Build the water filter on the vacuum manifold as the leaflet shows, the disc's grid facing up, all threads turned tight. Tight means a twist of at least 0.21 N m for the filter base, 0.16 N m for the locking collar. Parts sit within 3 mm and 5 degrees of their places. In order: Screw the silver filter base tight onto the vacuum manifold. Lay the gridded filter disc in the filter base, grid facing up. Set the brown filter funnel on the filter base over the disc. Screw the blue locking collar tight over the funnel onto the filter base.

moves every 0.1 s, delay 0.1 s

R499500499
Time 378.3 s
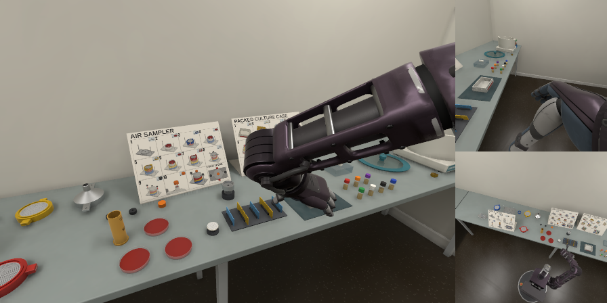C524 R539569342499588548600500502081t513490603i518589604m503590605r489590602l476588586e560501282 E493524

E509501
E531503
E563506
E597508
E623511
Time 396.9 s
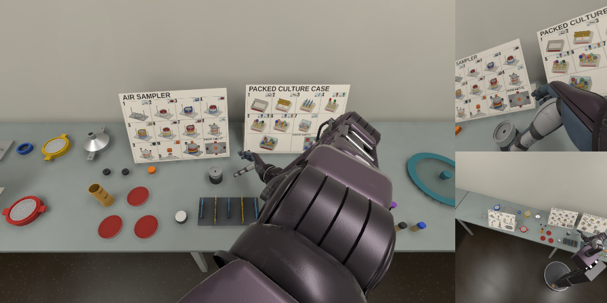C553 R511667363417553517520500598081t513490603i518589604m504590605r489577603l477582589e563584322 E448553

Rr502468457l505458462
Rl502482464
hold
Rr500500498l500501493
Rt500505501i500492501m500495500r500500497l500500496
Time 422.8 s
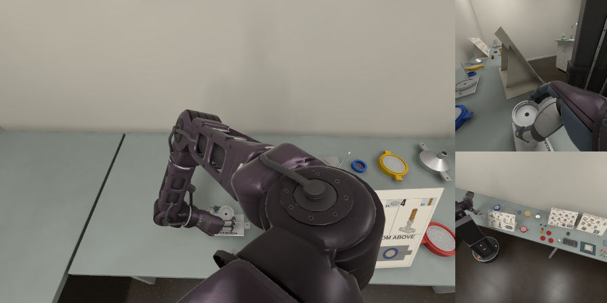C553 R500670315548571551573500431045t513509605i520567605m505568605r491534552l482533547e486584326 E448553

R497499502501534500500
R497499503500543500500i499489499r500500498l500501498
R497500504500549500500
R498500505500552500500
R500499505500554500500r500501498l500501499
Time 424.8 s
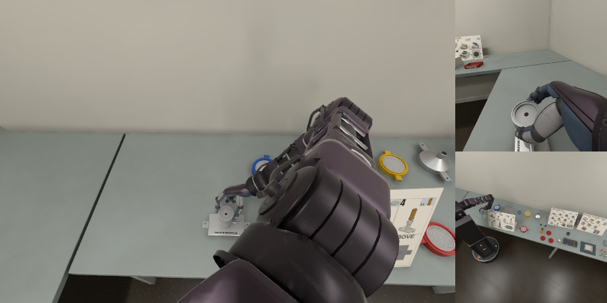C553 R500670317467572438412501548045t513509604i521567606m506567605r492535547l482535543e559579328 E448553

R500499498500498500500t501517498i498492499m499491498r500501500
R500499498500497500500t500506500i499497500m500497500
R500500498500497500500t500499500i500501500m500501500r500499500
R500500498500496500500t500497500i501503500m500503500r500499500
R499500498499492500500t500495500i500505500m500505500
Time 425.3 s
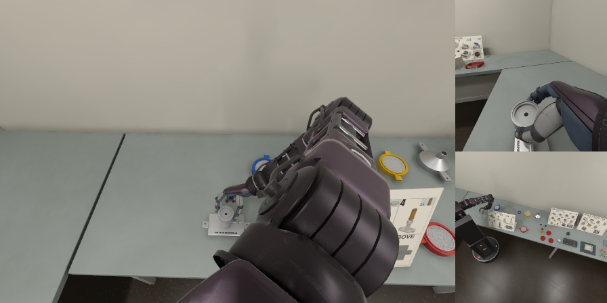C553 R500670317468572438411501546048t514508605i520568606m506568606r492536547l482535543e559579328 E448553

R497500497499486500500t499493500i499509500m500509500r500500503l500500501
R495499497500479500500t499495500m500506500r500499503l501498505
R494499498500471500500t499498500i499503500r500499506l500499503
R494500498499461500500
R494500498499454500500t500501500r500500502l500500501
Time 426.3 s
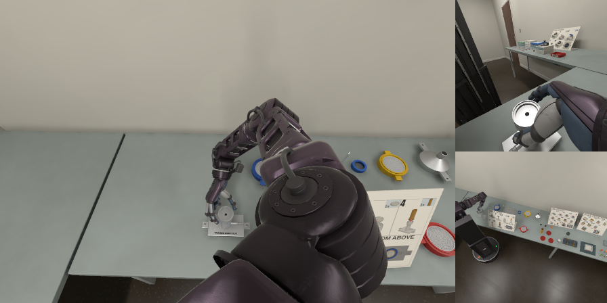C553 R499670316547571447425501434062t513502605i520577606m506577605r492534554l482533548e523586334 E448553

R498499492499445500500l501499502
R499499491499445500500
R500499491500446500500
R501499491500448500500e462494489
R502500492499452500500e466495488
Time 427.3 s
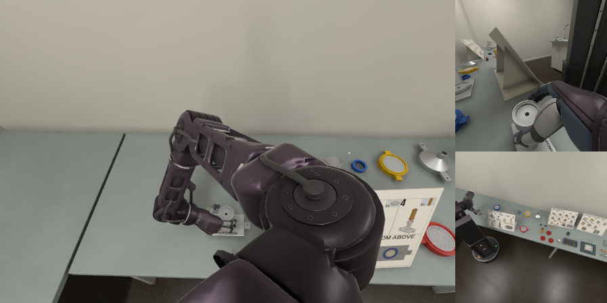C553 R500670315550571551572500430062t513502605i520577606m506577605r492534555l482532550e486584326 E448553

hold
R500499499500500500500
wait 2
R500500498
Rt500505500i500498500m500495500
hold
Rt500505500m500495500
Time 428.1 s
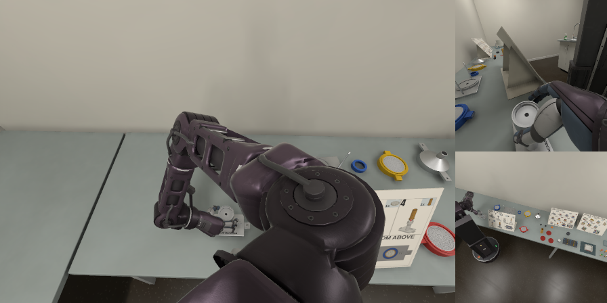C553 R500670314546571554576500435058t513504605i520576606m506574605r492534555l482532550e485584325 E448553

Rt500504500i500498500m500495500
Rt500504500m500495500
Rt500499500i500498500m500495500
Ri500498500m500495500
Rm500500499
Ri500497500
Rm500501500
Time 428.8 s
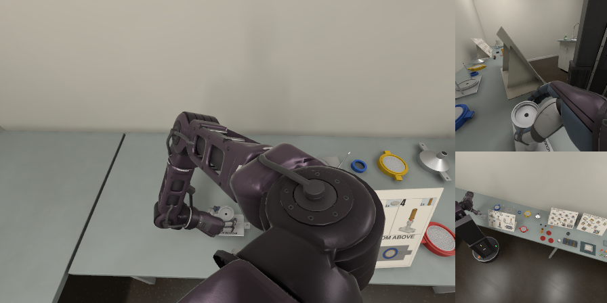C553 R500670314546571554576500435052t513505605i520571606m506568605r492534555l482532550e485584325 E448553

hold
Ri500497499
hold
Ri500496500
Ri500495500
Rt500508500i500497500m500496499
Rt501516499i500493499m499492498r500500498l500500498
Rt501523497i499490498m499489497
R499499499500501500500r500500497l501500498
R499499499500505500500t501522497i499488499m500489498l501500498
R498499500500512500500r500500498
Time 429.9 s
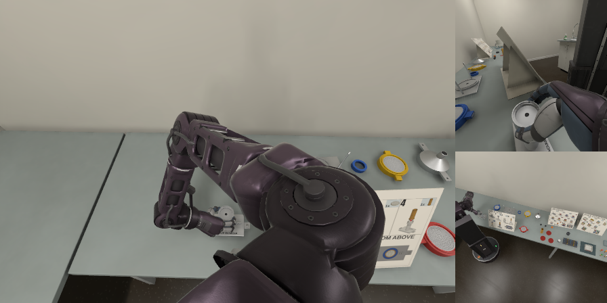C553 R500670314546571554576500435046t513508605i520566605m505567605r492534554l482532548e485584325 E448553

R498500500500521500500i499488498r500500498l500500498
R497500501500530500500
R497500503500539500500r500500498l500500498
R497500504500546500500
R498500504500550500500r500500498l500501498
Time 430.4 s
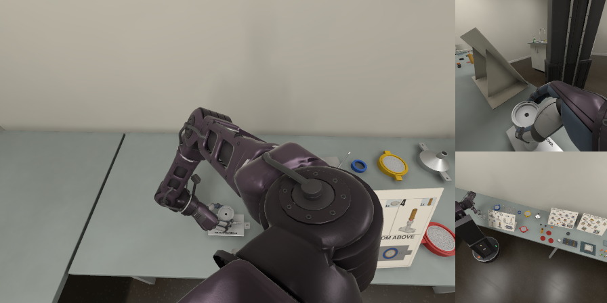C553 R499670315565571528540500409045t512508605i520566605m506566605r492533550l483532545e493585328 E448553

R499500505501553500500
R500499505501554500500
R502499505500554500500r499501499l500501499
R503500505500554500500
R504500504500554500500
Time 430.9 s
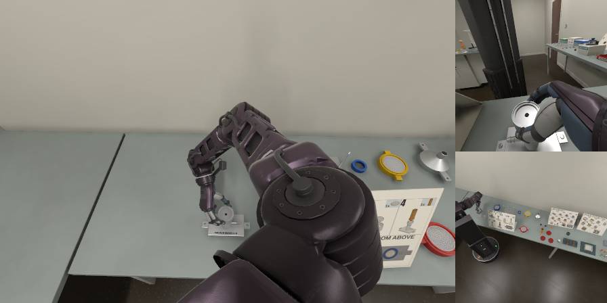C553 R499670315561570464449500414045t512508605i520566605m506566605r492534548l482534543e514587334 E448553

R505500503500554500500
R506500501500554500500r500501499l500501500
R506500500501552500500e556486492
R506499499501549500500e549487490
R505500499500541500500
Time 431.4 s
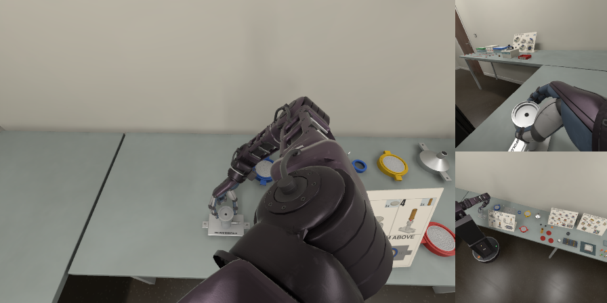C553 R499670316504571429400500494045t512508605i520566605m506566605r491535547l482535543e544582333 E448553

R504500498500533500500
R503500498500523500500
R502500498500515500500
R501500498500507500500
hold
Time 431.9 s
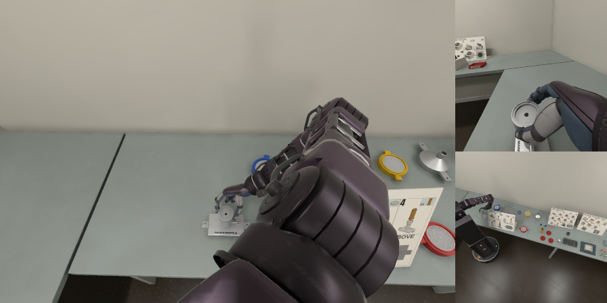C553 R500670317467571437411500546046t513508605i520566605m506566605r491535547l482535543e558580328 E448553

hold
R500500498500498500500t501517498i499491499m499492498r500501500
R500500498500497500500t500506500i500497500m500497500
R500500498500497500500t500499500i500501500m500501500r500499500
R500500498500496500500t500497500i500503500m500503500r500499500
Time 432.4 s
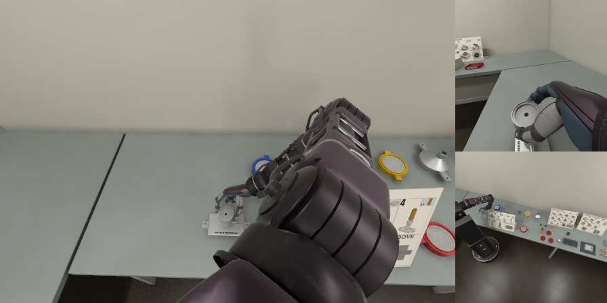C553 R500670317467571438412500547046t513508605i520567605m506567606r492536547l482535543e559579328 E448553

R499500498500492500500t500495500i500505500m500505500
R497499497499487500500t499493500i500509500m500510500r500500503l500498502
R495499497499479500500t499496500m500507500r500499503l501498503
R494500497500471500500t500499500i500504500r500499506l500499505
R494500498500461500500l500500503
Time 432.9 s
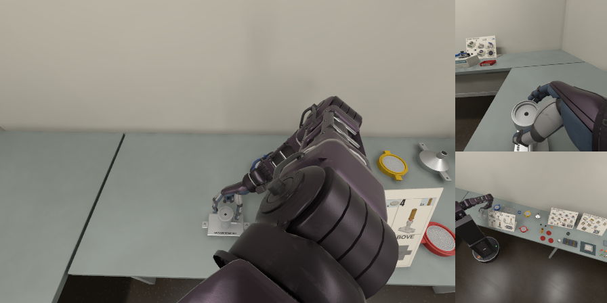C553 R500670317476571433406500534061t513502605i520575606m506575606r492535549l482534544e554580330 E448553

R494500498500454500500t500501500l500500502
R494500498500449499500r500500502l500500501
R493500496500446499500l500500501
R494499495500446499500l500500501
R495499493500446500500r500500501
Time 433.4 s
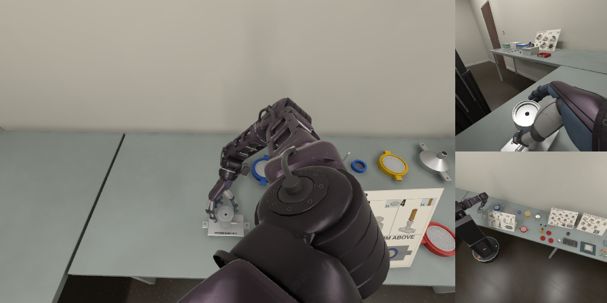C553 R499670316536571439414500450062t513502605i520577606m506577606r492534555l482533548e530585334 E448553

R496499492500446500500l501500501e443502494
R497499492499445500500
R499499492499445500500
R500499491499445500500
R501499491499448500500
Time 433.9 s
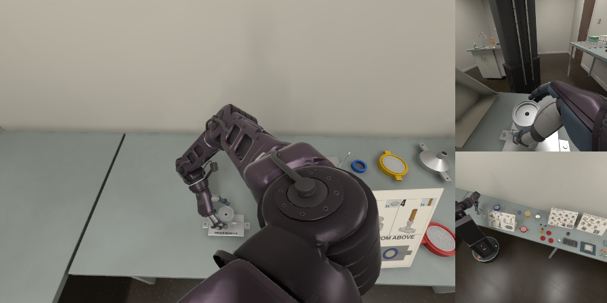C553 R499670315571570496493501400062t513502605i520577606m506577606r492533556l482533549e503587331 E448553

R502500492499452500500
R503500493499460500500
R503500495500468500500e478496490
R502500496500477500500
R501499497500485500500
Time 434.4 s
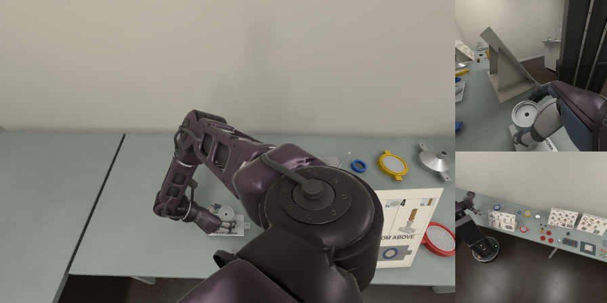C553 R500670315553571547567500426062t513502605i520577606m506577606r492534556l482533549e487585326 E448553

hold
R501500498500498500500
R500500499
hold
hold
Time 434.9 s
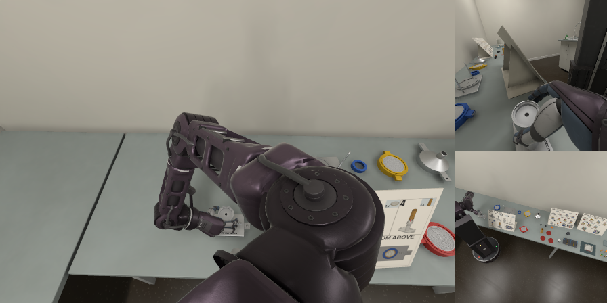C553 R500670314545571554577500436062t513502605i520577606m506577606r492534556l482533549e485584324 E448553

Rt500504500i500496500m500495500
hold
Ri500496500
Rt500504500i500496500m500495500
Ri500496500m500495500
Rt500503500i500496500m500494500
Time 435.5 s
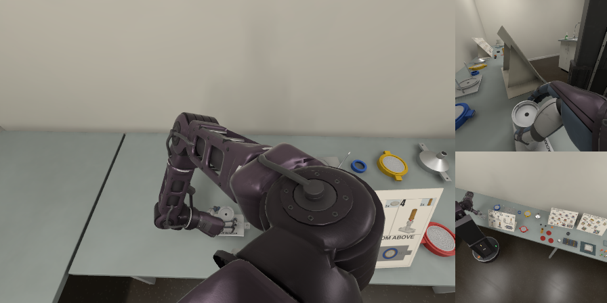C553 R500670314546571554576500435053t513506605i520572606m506572606r492534556l482533549e485584325 E448553

Rt500499500i500495500m500494500
Ri500495500m500499500
Rt500501500i500500499m500498499
Rt500510499i499498499m499495498r500500499
Rt501519498i499494499m499491497r500500497l500500498
Rt501523497i499490499m499489497
R499499499500503500500t501521497
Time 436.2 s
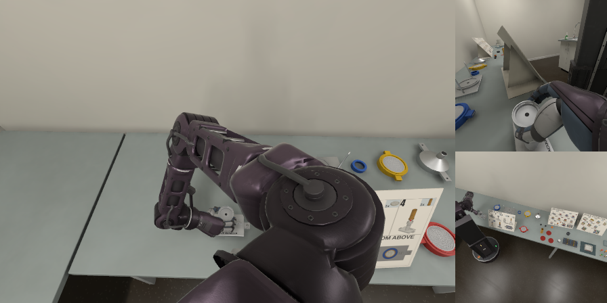C553 R500670314546571554576500436046t513509604i520568605m505567605r492533554l482533548e485584324 E448553

R499499499500509500500t502522497i499488499m500487498r500500498l500500498
R498500500500517500500r500500498
R498500500500525499500m500487497r500500498l501500498
R497500502500534500500
R497500503501542500500i499490498r500500498l500501498
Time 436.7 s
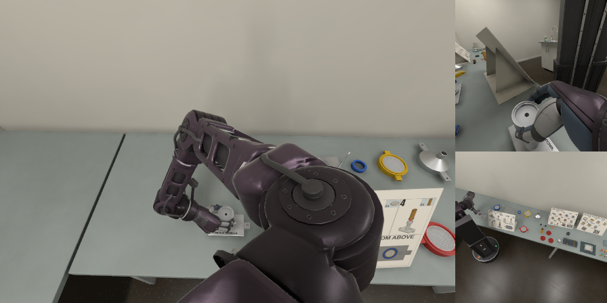C553 R500670315560570539555499416046t513508605i520566605m505566606r492533551l482533546e489585327 E448553

R497500504501549500500
R498500505500552500500
R500500505500553500500t501523496r500501498l500501498
R501500505501553500500
R502500505501554500500
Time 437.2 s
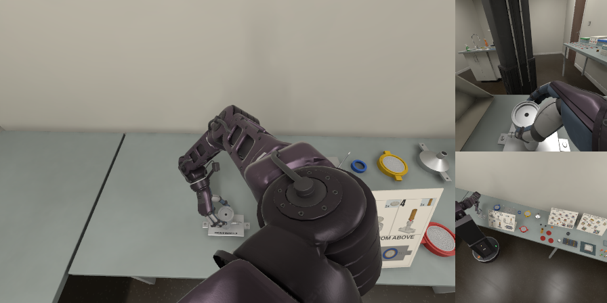C553 R499671315567570477467500405045t513508605i520566605m505566605r492534548l482535543e506587332 E448553

R503500505501555500500
R504500504501554500500i499490499m500489497r499501499
R505500502501553500500
R505500501500552500500
R505499500500551500500
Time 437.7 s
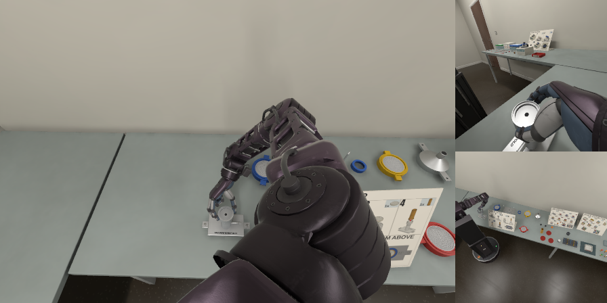C553 R499671316519571432403501475045t513509605i520567605m505567605r491535547l482535542e535585334 E448553

R505499499501545500500
R504500498501537500500
R503500498500528500500
R502500499500519500500e514496494
R501500499500511500500
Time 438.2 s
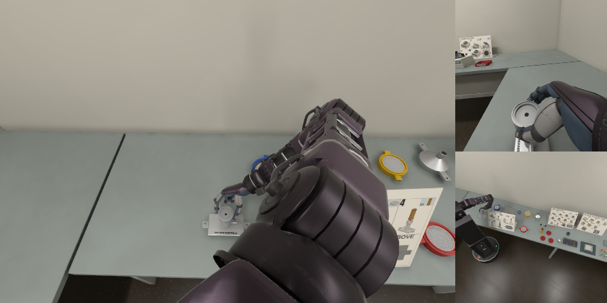C553 R500671317471571436409501541046t512509605i520567605m506567605r491535547l482535542e557580329 E448553

hold
hold
hold
R500500499500498500500t500511499i499494499m500494499r500501500
R499500499500497500500t499500500i500499500m500499500r500500499
R499499498500497500500t500498500i500502500m500502500r500499500
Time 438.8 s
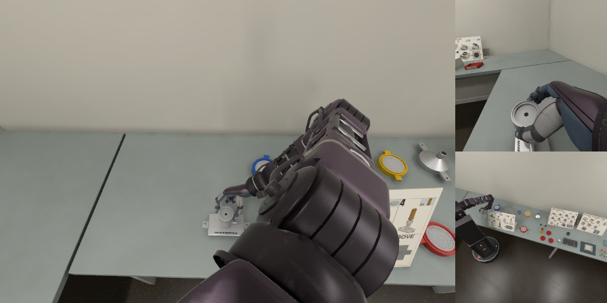C553 R500671317467571438412501547046t513509605i520567605m506567606r491535547l482535542e558580328 E448553

R499499498500496500500t499496500i500504500m500504500r500499500
R499500497500492500500t500493500i500509500m500510500r500500501l500499501
R497500497499487500500t500494500i500508500r500500505l500499503
R495499498500479500500t500498500i499505500m499505500l500498505
R494499498500471500500
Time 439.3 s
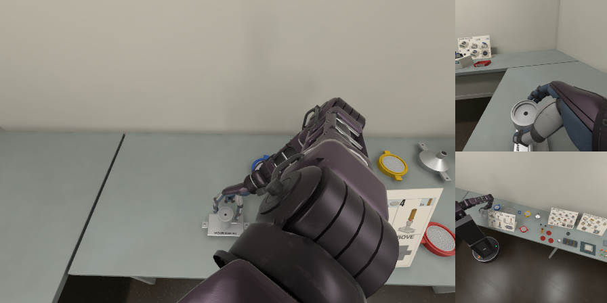C553 R500671317474571434407501537062t513501605i521575606m506576606r491534548l482534544e555580329 E448553

R494500498500461500500r500500504l500500502
R494500498499454500500r500500504l501500501
R494500498499450499500r500499502l501500501
R493499496500447499500r500500501l500500501
R494499495500446500500r500500501l500500501
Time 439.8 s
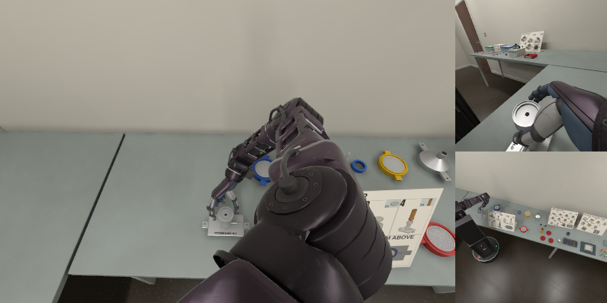C553 R499671316523570433405500468062t513502605i520577606m505577606r492534555l482533548e536585334 E448553

R495499494500445500500l500500501
R496499493499446500500e444503493
R497499492499445500500l500500501e446499492
R499499491499445500500e451496490
R500499491499446500500e457495489
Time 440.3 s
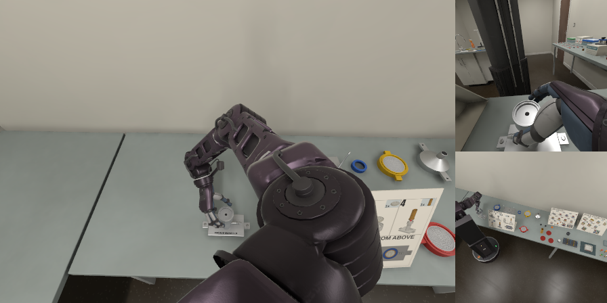C553 R499670316569570482474500403062t513502605i520577606m505577606r492534556l482533549e507587332 E448553

R501499491499448500500e462495488
R502500492499452500500
R503500493499459500500
R503500495499468500500
R502499496500477500500
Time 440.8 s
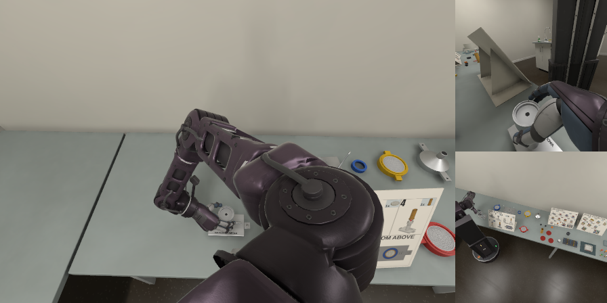C553 R500670315558570541558500419062t513502605i520577606m505577606r492534556l482533550e489585327 E448553

R501500497500486500500
R501500497500493500500
hold
hold
hold
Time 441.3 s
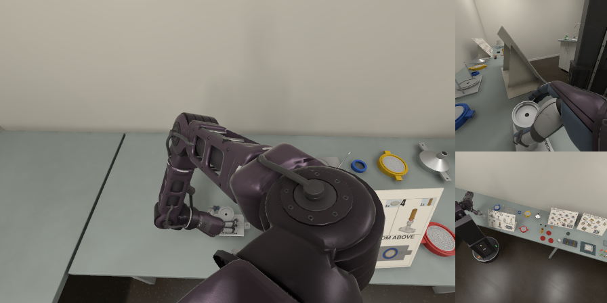C553 R500670315546570554576500435062t513502605i520577606m505577606r492534556l482533550e485584324 E448553

Rt500504500i500496500m500495500
hold
Rt500504500i500496500
Rt500504500i500496500m500495500
Rt500504500i500496500m500495500
Rt500504500i500496500m500495500
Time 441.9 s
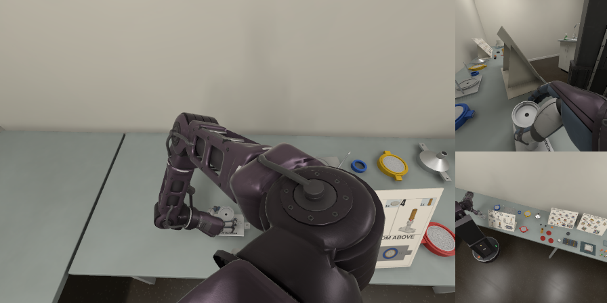C553 R500670314546570554576500435053t513506605i520572606m505571606r492534556l482533550e485584324 E448553

Rt500499500i500496500m500494500
Ri500496500m500499499
Ri500495500
Rt500506500i500499500m500497499l501500500
Rt501515499i500496499m500492498r500500498l501500499
Rt501523497i499492499m500489498l501500498
R499499500500503500500t501522497i499491499m500489498r500500497
R499499500500508500500t502522496i499489498m500487497l500500498
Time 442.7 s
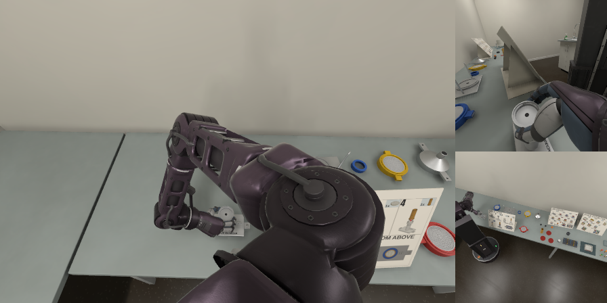C553 R500670314546571554576500435046t512508605i520567605m505567605r492534554l482533549e485584324 E448553

R498499500500516500500i499488498m500486497r500500498l500500498
R498499501500525500500t504521497r500500498
R497499502500535500500r500500498l501501498
R497499503500543500500
R498499504501549500500t504522497r500500498l500500498
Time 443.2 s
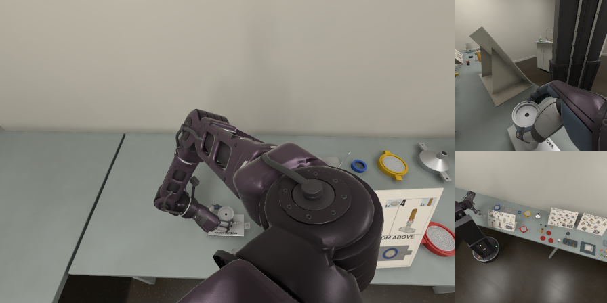C553 R500670315562571534548499412045t512509604i520566605m505567605r492534551l482534546e491585328 E448553

R499499505501553499500
R500499505500553500500
R501499505500554500500r500501498l500501499
R503500505501555500500
R504499504501554500500
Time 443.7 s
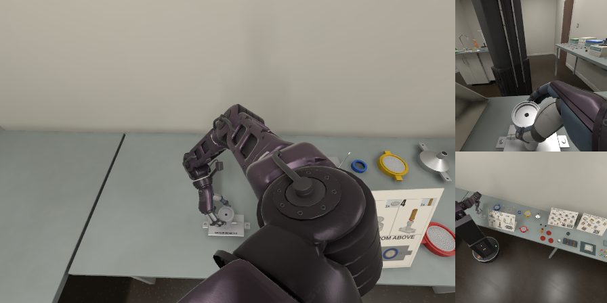C553 R499671315564570470458499409045t512508604i519566605m506566605r492534549l482534544e511587333 E448553

R505499503500554500500
R506499502500555500500e559489500
R506499501500554500500
R506499500500551499500t504523496i499490498m499488497r500501499
R506499499500546499500
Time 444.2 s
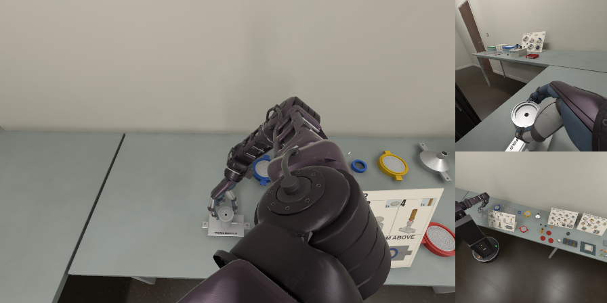C553 R499671316511570430401499483045t512508605i519566605m506566605r492534548l482535543e540583333 E448553

R505499498500538500500
R504499498500529500500
R503499498500520499500
R502499498500511499500
hold
